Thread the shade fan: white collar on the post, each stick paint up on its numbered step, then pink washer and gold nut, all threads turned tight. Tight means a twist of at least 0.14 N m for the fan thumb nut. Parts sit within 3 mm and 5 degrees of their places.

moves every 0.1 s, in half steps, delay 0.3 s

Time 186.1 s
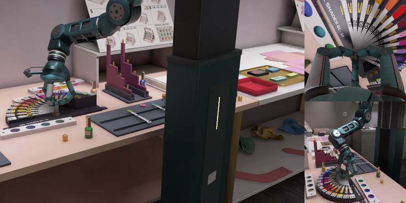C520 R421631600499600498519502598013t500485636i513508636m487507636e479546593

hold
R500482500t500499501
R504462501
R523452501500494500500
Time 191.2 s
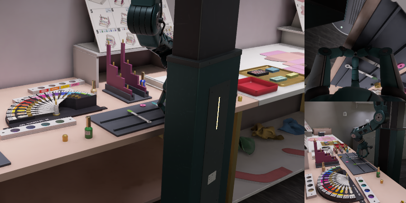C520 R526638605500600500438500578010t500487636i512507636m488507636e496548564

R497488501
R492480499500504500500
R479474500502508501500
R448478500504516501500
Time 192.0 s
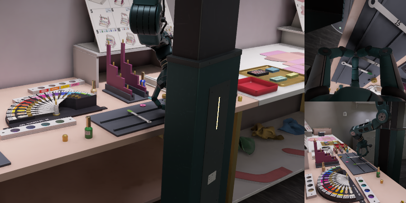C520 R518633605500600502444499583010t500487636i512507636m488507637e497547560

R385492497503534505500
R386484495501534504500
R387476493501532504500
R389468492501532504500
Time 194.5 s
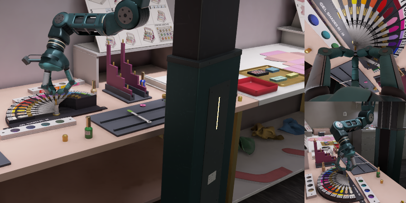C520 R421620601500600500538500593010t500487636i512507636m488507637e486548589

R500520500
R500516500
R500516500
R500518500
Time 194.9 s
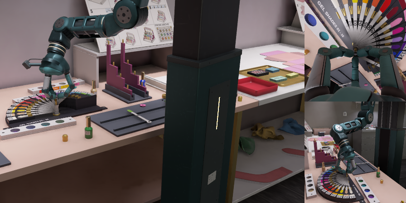C520 R421625600500600499537501593010t500487636i512507636m488507637e485548590

R500520500
R499516502
R500508500t500502499i496498497m504498497
R500504500t500501500i499499499m501499499
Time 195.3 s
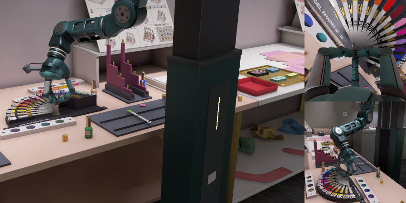C520 R421628600500600499537501593010t500487636i512507636m488507637e484547591

Rt500499500i501500500m499500500
R500500500498500499500t500498500i501501500m499501500
Rt500497500i502501500m498501500
Rt500495500i504502500m496502500
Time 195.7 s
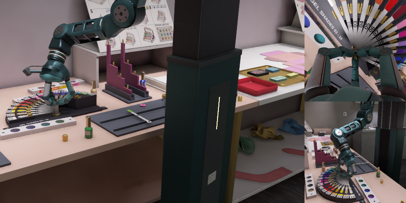C520 R421630600500600499537501593010t500487636i512507636m488507637e483547591

hold
hold
hold
hold
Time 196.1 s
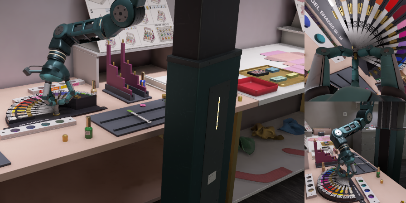C520 R421630600500600498537502593018t500483636i515509636m485509637e482547591

R500480500
R500458500
R500440500
R500434500
R502450501
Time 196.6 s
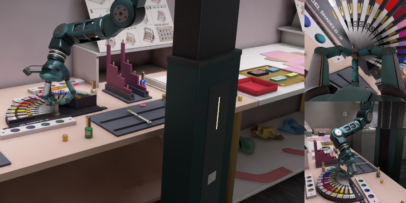C520 R421628600500600498537502593020t500482636i516509636m484509637e484548591

R500470500
R500488500500500500500
hold
hold
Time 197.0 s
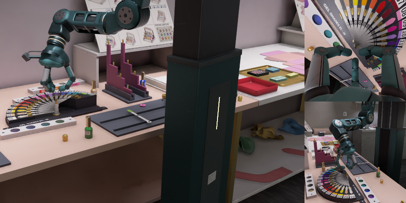C520 R421616600500600499537502593020t500482636i516509636m484509637e487548589

hold
B493500500
B481500500
B467500500
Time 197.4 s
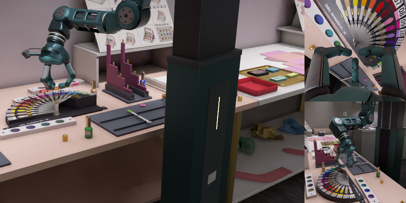C520 R421615600500600499537502593020t500482636i516509636m484509637e487548589

B455500500
B445500501
R506496496 B439500501
B435500501
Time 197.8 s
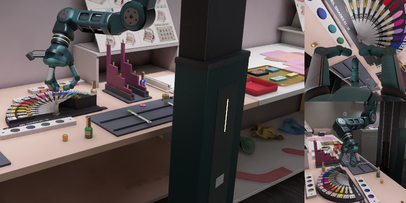C520 R427616595500600498537502593020t500482636i516509636m484509637e492548585

B435500500
B437500500
B444500500
B452500500
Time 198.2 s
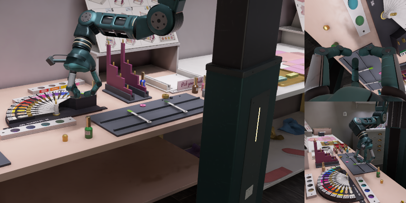C520 R448615578499600499537502593020t500482636i516509636m484509637e511548570

B464500500
B476500500
hold
hold
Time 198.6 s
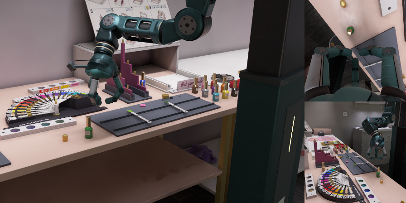C520 R468615563499600499537501593020t500482636i516509636m484509637e533548552

hold
R497508516498494499500 B499500500
R505510525500486500500
R522514528500476500500
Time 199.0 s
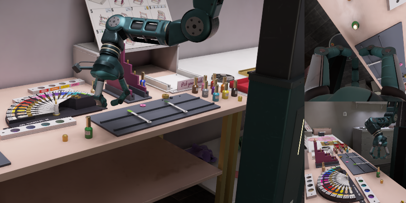C520 R469615562499600499537501593020t500482636i516509636m484509637e535548551

R537520529502468501500
R541526530502464501500
R541526530501464498500
R543524529501464498500
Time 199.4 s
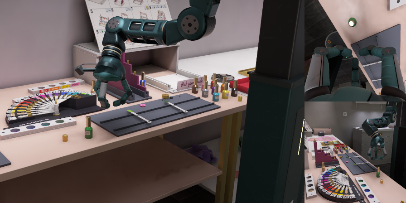C520 R473618567499600499522502598020t500482636i516509636m484509637e533547553

R545524529502462501500
R546524527502462501500
R546524527503464499500
R543524529503464499500
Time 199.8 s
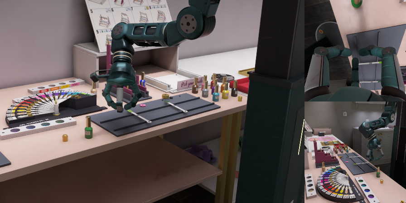C520 R481623573500600499499501600020t500482636i516509636m484509637e533547555

R543524531501462498500
R543524529500462500500
R544522527500464500500
R543516524501466498500
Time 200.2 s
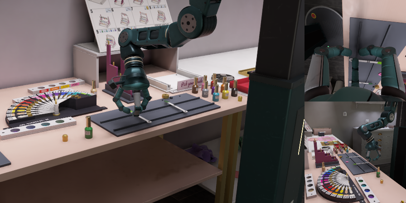C520 R491629579500600500469500595020t500482636i516509636m484509637e533547557

R537510522501470498500
R527506515501478498500
R516504509500488500500
hold
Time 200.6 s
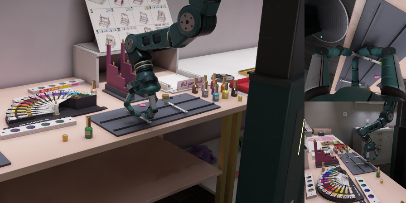C520 R499632584500600499449500586020t500482636i516509636m484509637e534547559

hold
R500500500
hold
hold
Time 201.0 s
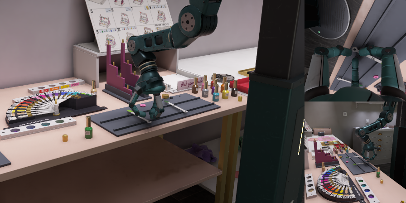C520 R502633586500600499442501581020t500482636i516509636m484509637e534547559

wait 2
R501510498503498499500
R501518496
R501520496500498500500
R500516500
R500512500
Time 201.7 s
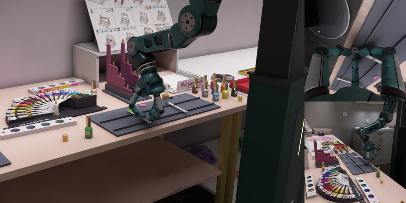C520 R502635585501600500441500581020t500482636i516509636m484509637e534547559

R500506500
hold
hold
Rt500503500i498499500m503498500
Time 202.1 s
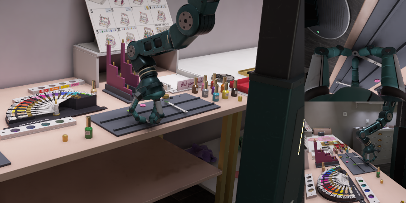C520 R502638585500600500441500581020t500482636i516509636m484509637e533546560

R500502500t500505500i496498500m505497500
hold
Rt500504500i496498500m504498500
Rt500501499i498499498m502499498
Rt500502498i496497497m504497496
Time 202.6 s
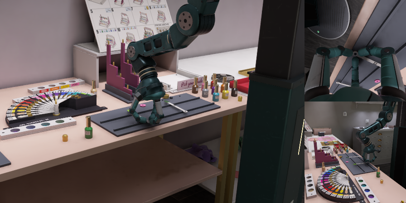C520 R503638585500600500441500581014t500485636i514508636m487508637e533546560

hold
Rt500502499m505497497
hold
hold
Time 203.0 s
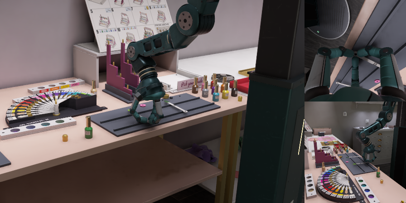C520 R502638585500600500441500581011t500487635i513507636m488507636e533546560

R500496500
R498488499
R497478497500504500500
R492472491500510500500
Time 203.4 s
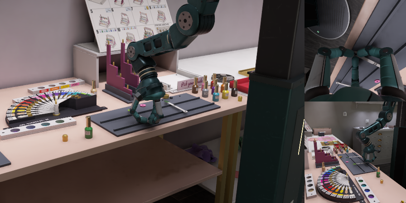C520 R502638585500600500441500581010t500487636i513507636m489507636e533546560

R480472485500522500500
R471476478500532500500
R466480474500538500500
R465482472500540500500
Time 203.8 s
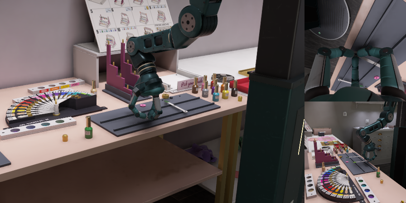C520 R500632584500600500448500585010t500487636i513507636m489507637e535547558

R462482473500540500500
R464484474499540502500
R464484474499540502500
R465484472499540502500
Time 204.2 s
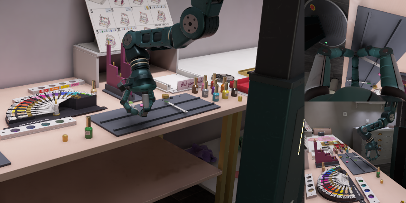C520 R494629579501600501470500595010t500487636i513507636m489507637e535548556

R464484474500540500500
R464486474500540500500
R464486474499540502500
R465484472499540502500
